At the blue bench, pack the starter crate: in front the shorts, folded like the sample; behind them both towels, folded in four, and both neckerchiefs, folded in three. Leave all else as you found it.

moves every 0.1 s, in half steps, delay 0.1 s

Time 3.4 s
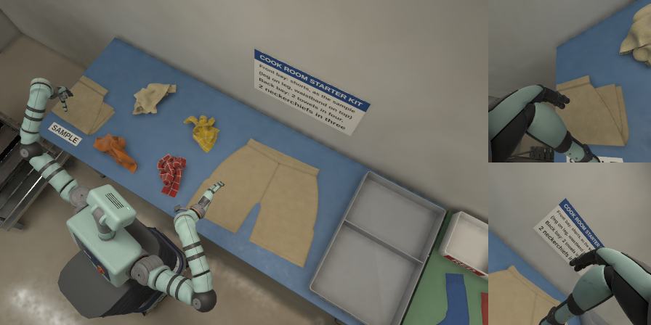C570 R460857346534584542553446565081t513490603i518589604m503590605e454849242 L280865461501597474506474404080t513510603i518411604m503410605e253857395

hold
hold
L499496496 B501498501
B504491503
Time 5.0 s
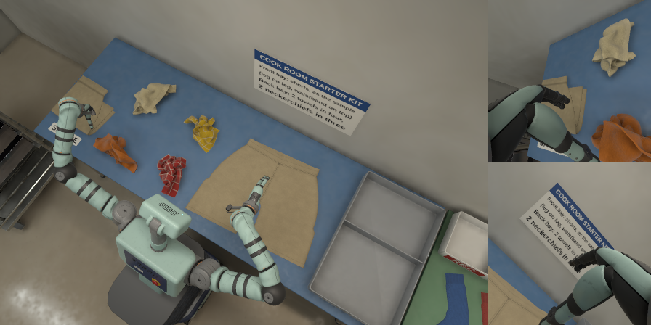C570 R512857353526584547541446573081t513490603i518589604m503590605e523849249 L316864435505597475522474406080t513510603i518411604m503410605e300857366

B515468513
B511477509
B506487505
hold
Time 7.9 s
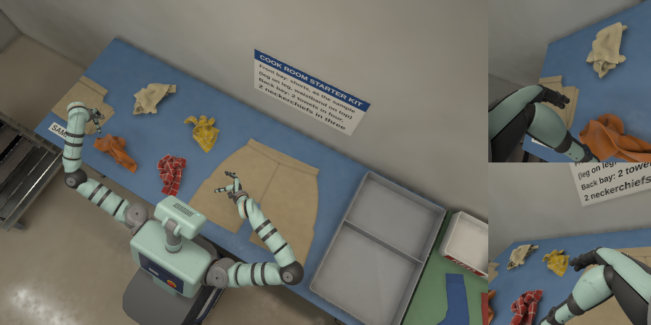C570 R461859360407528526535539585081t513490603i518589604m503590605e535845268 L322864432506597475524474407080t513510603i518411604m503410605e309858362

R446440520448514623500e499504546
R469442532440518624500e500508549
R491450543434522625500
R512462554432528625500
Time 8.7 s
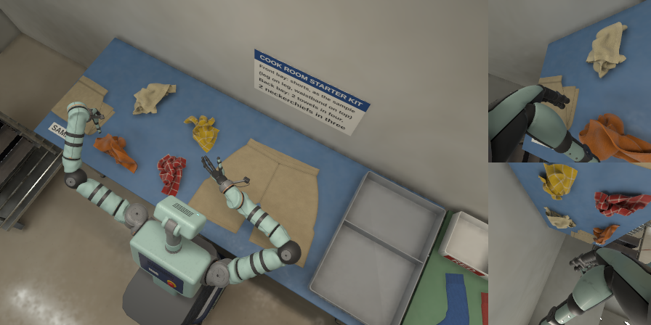C570 R459839380479442579428564527081t513490603i518589604m503590605e534847285 L322864432506597475524474407080t513510603i518411604m503410605e309857362

R544536529430536609500e500524536
R534550513431534603500e501528535
R524560500433534595500e501528531
R514566488432534586500e502528529
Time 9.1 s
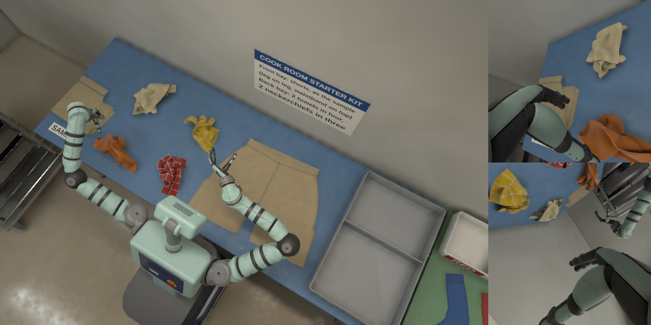C570 R469849388531499595405504531081t513490603i518589604m503590605e534852292 L322864432506597475524474407080t513510603i518411604m503410605e309857362

R504568474433532579500e498524526
R494564463435530569500e498524524
R489558454436526559500e499524522
R484550449439524551500e499522520
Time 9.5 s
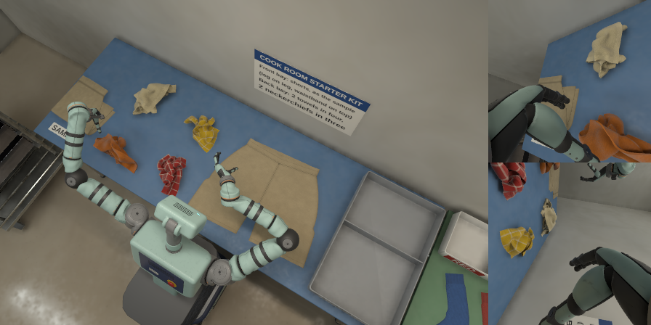C570 R471867383533564569424474560081t513490603i518589604m503590605e534858298 L322864432506597475524474407080t513510603i518411604m503410605e309858362

R482542447445520542500e501524516
R482534447450516535500e499526518
R484524449455514527500e497522518
R487516451462512522500e500518510
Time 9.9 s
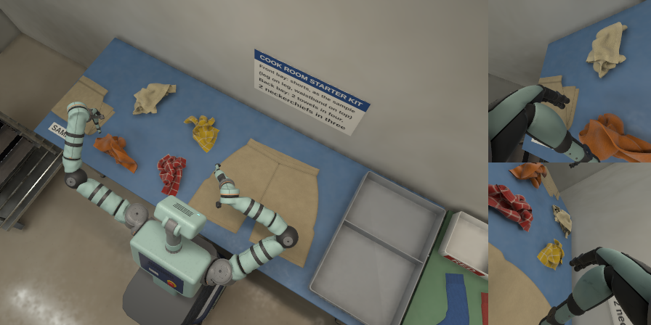C570 R467878370514594531443482580081t513490603i518589604m503590605e534863301 L322864432506597475524474407080t513510603i518411604m503410605e309857362

R488510458469508517500e498518512
R491506466474506512500e501514508
R494502475480504509500e497506508
R497500481487502506500e499506504
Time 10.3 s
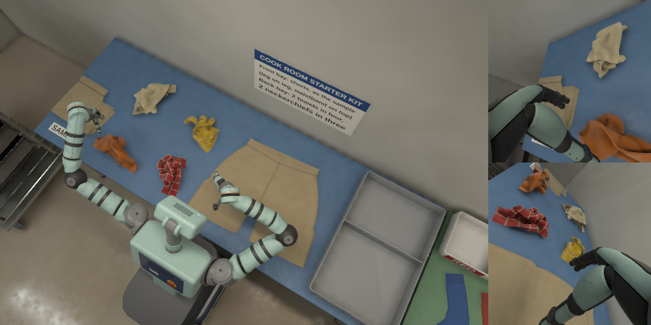C570 R464882361503600506451496587081t513490603i518589604m503590605e534866303 L322864432506597475524474407080t513510603i518411604m503410605e309857362

Re499508504
R501498496
hold
hold
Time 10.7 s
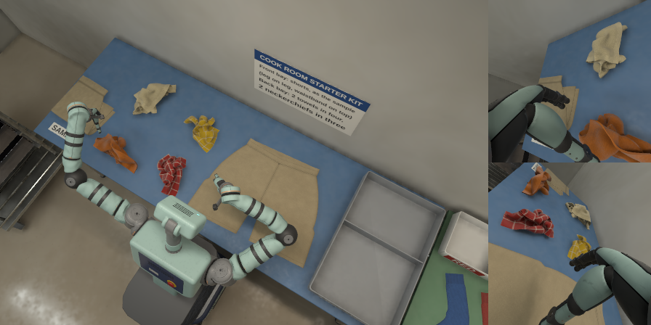C570 R463882358500600500451500587081t513490603i518589604m503590605e533866303 L322864432506597475524474407080t513510603i518411604m503410605e309857362

hold
R499498496t500505501i500495501m500495500 L520496501502502500500t500495501i500505501m500505500
R495500495500498500500t500510501i500490501m500489500 L544496503502506500500t500490501i500510501m500511500
R492502497500496500500t500511501i500488501m500488500 L568498507502510500500t500489501i500512501m500512500
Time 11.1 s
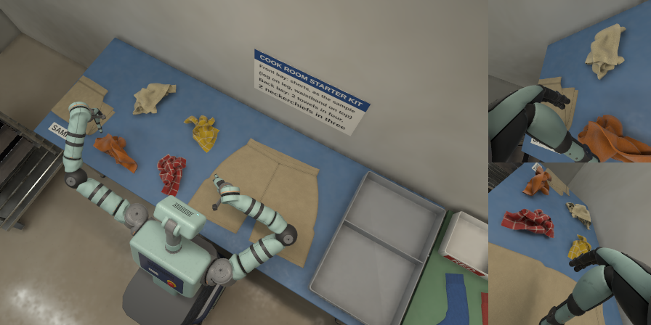C570 R463882358500600500451500587081t513492604i518586605m503587605e533866303 L325864432506597475523475406080t513508604i518414605m503413605e309857362

R490504496500494500500t500512500i500489500m500488500 L585500511504514499500t500491500m500507500
R488506496500494500500t500509501i500495501m500498500 L593502513504514499500t500490501i500505501m500502500
R487506494500494500500t500501500i500500499m500499500 L592502508504514499500t500499500i500501500m500502500
R487506494500494500500t500503500i500500499m500499500 L592502508504514499500t500495500i500502500
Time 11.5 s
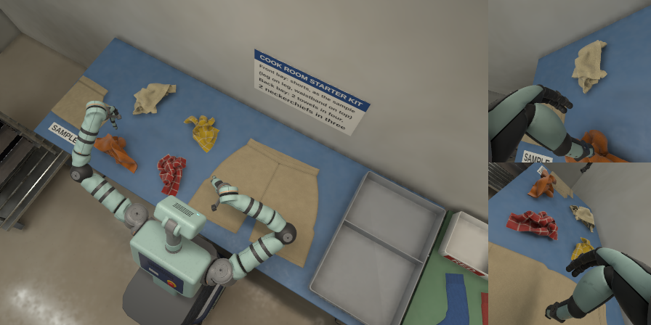C570 R460884358500600500447500585058t513505605i518575606m503577605e532867306 L346865436503597477512477403059t513495605i518425606m504422605e314859372

R487506494502494500500t501516499i500490500m500493500 L590504508504514499500t501482499i500511500m500507500
R486508496502494500500t500500499i500498500m500498500 L590506506504514499500t500500499i500501500m500503500
R486508496500494500500t500506499i500495500m500497499 L590508504504514499500t500492499i500505499m500505499
R485508494500494500500t499493500i500504500m500501500 L590510504504514499500t499509500i500496499m500499500
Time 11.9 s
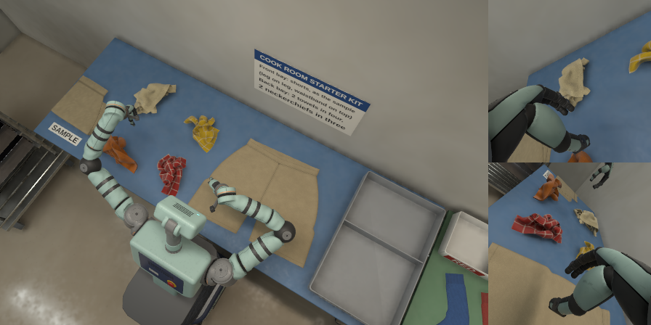C570 R457886358500600500444500583047t513511605i518570606m504573605e532869307 L363867438501598480503480402047t513488605i518430606m504427605e320862379

R485508494500494500500 L590510504504514499500m500499500
R486508496500494502500i500503500 L588510504504514499500i500496500
R485510496500494502500 L587512501506514499500
R485510494500494500500 L587514501506514499500
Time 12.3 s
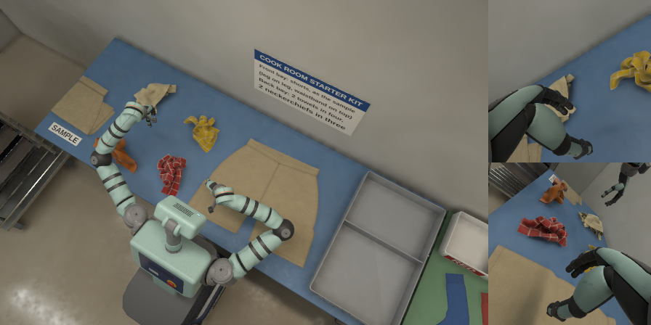C570 R454889357500600500440500580054t512507605i518573605m503573605e531870309 L383870440500599483493483402055t512494605i518427605m504426605e330864387

R485510494500494500500 L585514499504514499500
R485510496502494500500 L585514499504514499500
R483510495502494500500 L585516497504514499500
R483512493500494500500 L585516497504514499500
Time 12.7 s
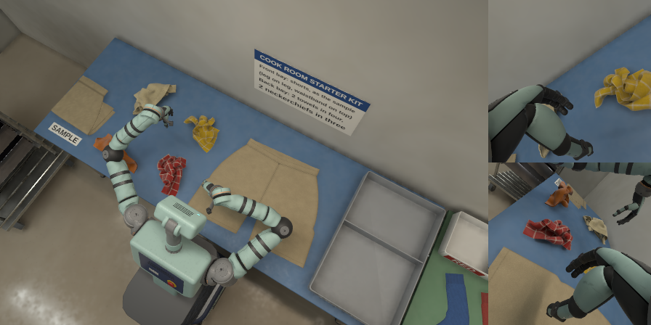C570 R450892356500600500436500577054t512506605i518573605m503573605e529873312 L405875441498599487481486403056t512495605i518426605m504426605e344868395

R485512494500494500500 L585516497504514499500
R485512496500494500500 L584516495504514499500
R483512495500494500500 L584518493504516499500
R483512495500494500500 L582518495506514499500
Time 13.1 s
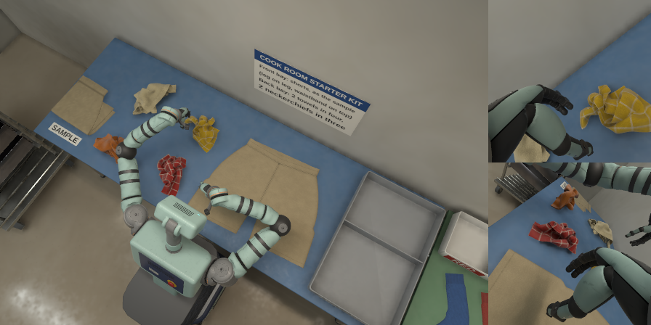C570 R446895356500600500433500574054t512506605i518573605m503573605e528874314 L421879441497599489471489405056t512495605i518426605m504426605e354870399

R483512493500494500500 L582518493506514499500e569528511
R483512493500492500500 L580518490504514499500e570528507
R481512495502492500500 L580522490503512496500
R481514495502492500500 L580522490503512496500
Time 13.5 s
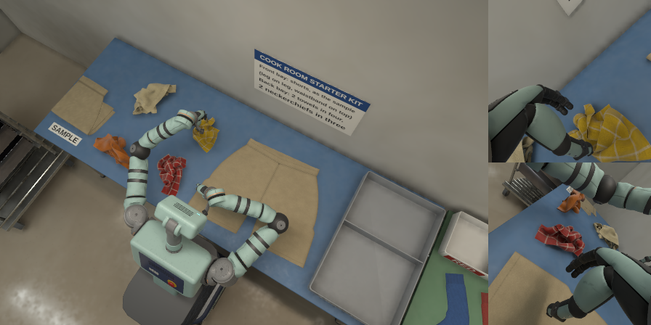C570 R442899355501600500428500570054t512506605i518573605m503573605e525877318 L442885440497600493460492409056t512495605i518426605m504426605e372875401

R481516495500490502500 L578526490504512499500
R481514495500490502500 L579530488504512499500
R481516495500492500500 L579532488505512497500
R479518495500492500500 L579532486505512497500
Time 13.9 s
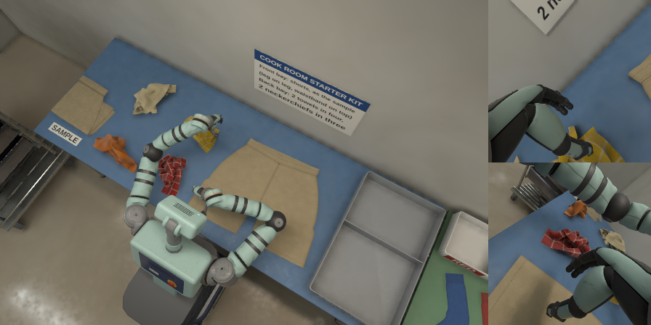C570 R438902354500600500424500565054t512506605i518573605m503573605e523880320 L458891438497600495453494412056t512495605i518426605m504426605e383878400

R479518495500492500500 L577536486503512496500
R479518495500490500500e486530514 L577538484503512496500
R477518494500490500500e486532514 L577538484505512497500
R477520494500492500500 L575540483504512499500
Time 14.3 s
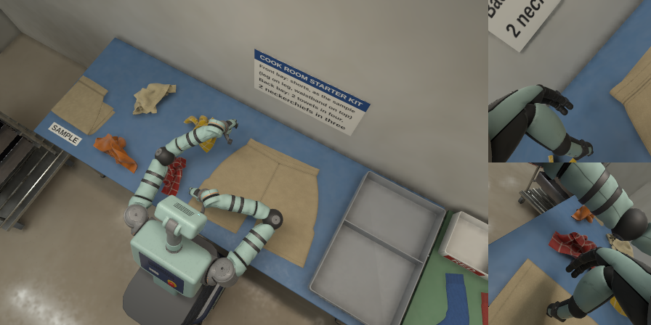C570 R433907354500600500420500560054t512506605i518573605m503573605e520884323 L475900436498600497445496417056t512495605i518426605m504426605e396882397

R477520494502492500500 L575542483502512498500
R477520494502490500500 L576542482505512497500
R479520495500490500500 L572540481505510497500
R483516495500494500500 L555534484503508496500
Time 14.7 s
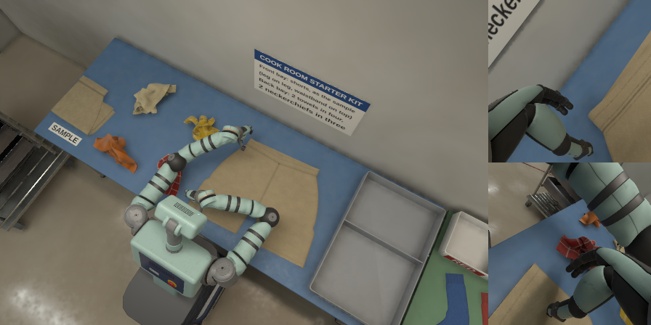C570 R429912353500600500416500554054t512506605i518573605m503573605e517889326 L493910433499600499437498422056t512495605i518426605m504426605e410884390

R486510496500496500500 L538524488503506496500
R490504498 L517510493502504498500
L503500496
hold
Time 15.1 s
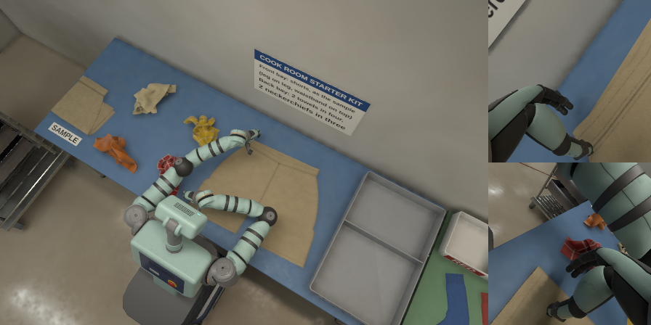C570 R426915353500600500414500552054t512506605i518573605m503573605e515892327 L501915431500600500434500425056t512495605i518426605m504426605e418885384

hold
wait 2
L494498497
L492498497
hold
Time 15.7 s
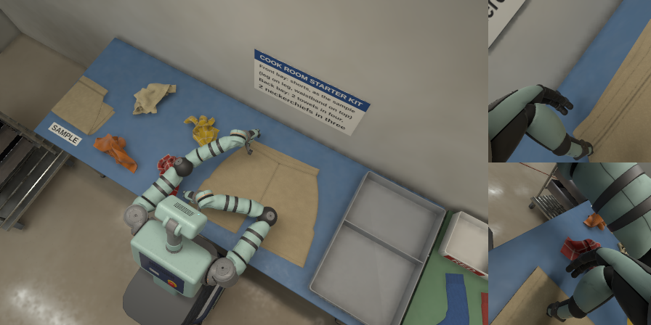C570 R426915353500600500414500552054t512506605i518573605m503573605e515892327 L500915431500600500434500425056t512495605i518426605m504426605e418885384

hold
hold
R498502498 L497500495
R498508498 L497506495
R498514498 L496512497
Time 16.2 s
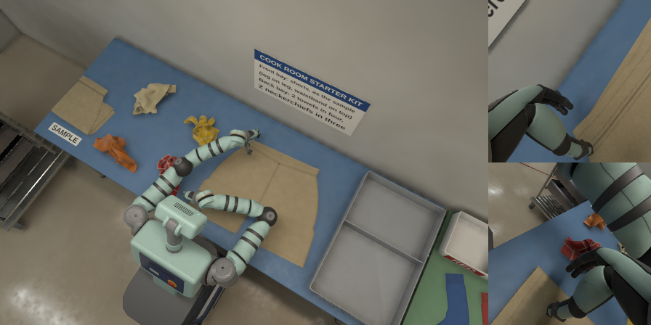C570 R426915353500600500414500552054t512506605i518573605m503573605e515892327 L500915431500600500434500425056t512495605i518426605m504426605e417885385

R501518496 L496518497
R501518496 L494520497
R501520496 L494520497
R499520496 L496518497
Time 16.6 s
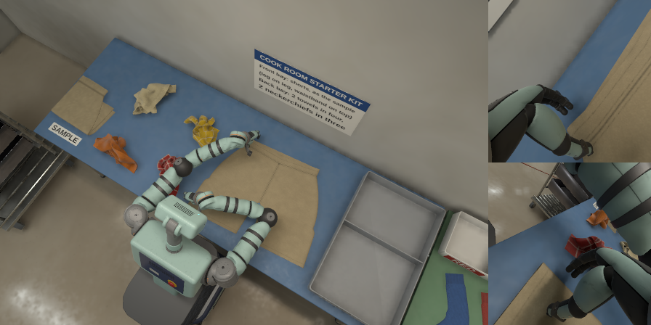C570 R427919352500600500414500552054t512506605i518573605m503573605e515895326 L500919431500600500434500425056t512495605i518426605m504426605e417888385

R499518496 L496518497
R500514498 L494516497
R500510498 L497510495
hold
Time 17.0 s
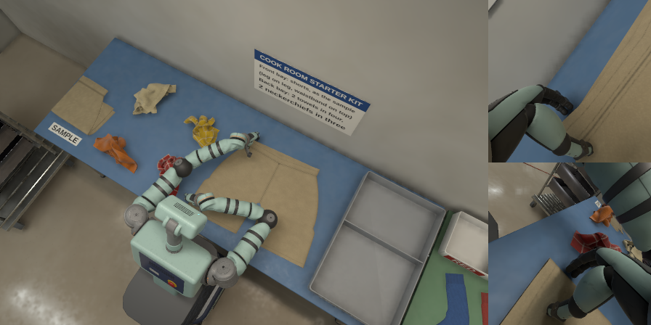C570 R427924352500600500414500552054t512506605i518573605m503573605e515899325 L500924431500600500434500425056t512495605i518426605m504426605e416891385

R498500498t500499500 L496500497
L496500497t501501500
hold
R500500498t501502500i500497500m500497500 Lt501499500i500503500m500503500
Rt501504500i500495500m500495500 Lt501496500i500505500m500505500
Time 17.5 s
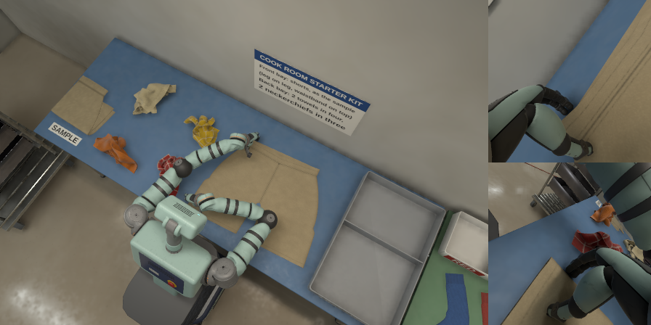C570 R427924352500600500414500552054t512506605i518573605m503573605e515899325 L500924431500600500434500425055t512495605i518426605m504426605e416891385

Rt501504500m500495500 Lt500496500i500505500m500505500
Rt501505500i500495500m500495500 Lt500496500i500505500m500505500
Ri500495500m500495500 Lt500496500i500505500m500505500
Ri500495500m500495500 Li500505500m500505500
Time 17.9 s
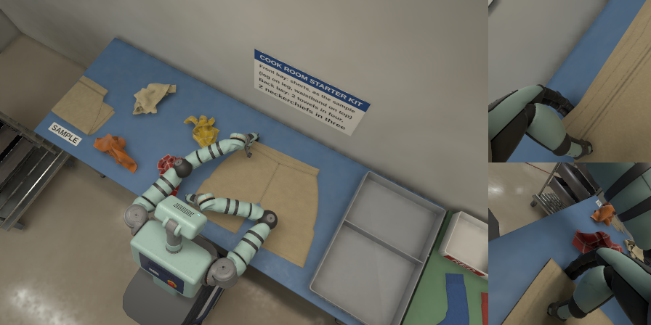C570 R427924352501600500414501552048t512508604i518568605m504568605e516899325 L500924431500600500434500425049t512493605i518432605m504431605e416891385

Rt501505500i500495500m500495500 Lt501495500i500505500m500505500
Ri500495500m500495500 Li500505500m500505500
Rt501505500i500495500m500495500 Li500505500m500505500
Rt501505500i500495500m500495500 Lt500495500i500505500m500505500
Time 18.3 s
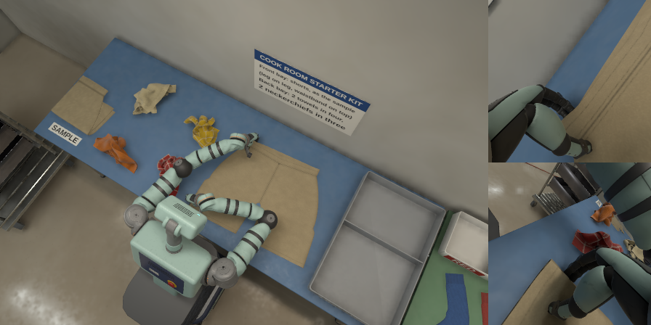C570 R427924352501600500414501552040t512509604i518562605m504562605e516899325 L500924431500600500434500425042t512492605i518437605m504438605e416891385

Rt501506500i500495500m500495500 Li500505500m500505500
Ri500495500m500495500 Lt500494500i500505500m500505500
Rt501506500i500494500m500495500 Li500506500m500505500
Rt501506500i500494500m500494500 Lt501494500i500506500m500505500
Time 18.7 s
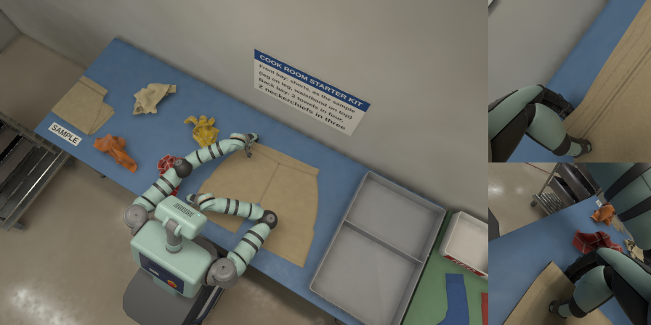C570 R427924352501600500414501552032t512511604i518555605m504555606e516899325 L500924431500600500434500425035t512491605i518443606m504444605e416891385

Rt501506500i500494500m500494500 Lt501493500i500506500m500505500
Rt501507500i500494500m500494500 Li500506500m500505500
Rt501507500i500494500m500494500 Lt500493500i500507500m500505500
Rt502507500i500494500m500494500 Lt500498500i500507500m500505500
